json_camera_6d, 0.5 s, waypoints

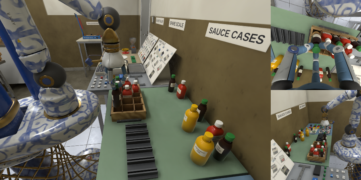R -89 -23 546, -1 85 52, 18 -51 84, 18, tips 0 -16 146, 15 9 146, -15 9 146. Base. Camera 465, 0 -85 -53
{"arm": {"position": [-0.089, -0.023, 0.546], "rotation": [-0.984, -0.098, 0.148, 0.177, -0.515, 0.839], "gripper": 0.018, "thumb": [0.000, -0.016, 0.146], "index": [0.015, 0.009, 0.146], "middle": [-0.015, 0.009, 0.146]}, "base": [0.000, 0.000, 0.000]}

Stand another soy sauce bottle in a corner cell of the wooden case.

{"arm": {"position": [-0.089, 0.014, 0.569], "rotation": [-0.984, -0.096, 0.148, 0.177, -0.515, 0.839], "gripper": 0.003, "thumb": [0.000, -0.004, 0.140], "index": [0.000, 0.000, 0.138], "middle": [0.000, 0.000, 0.138]}, "base": [0.000, 0.000, 0.000]}
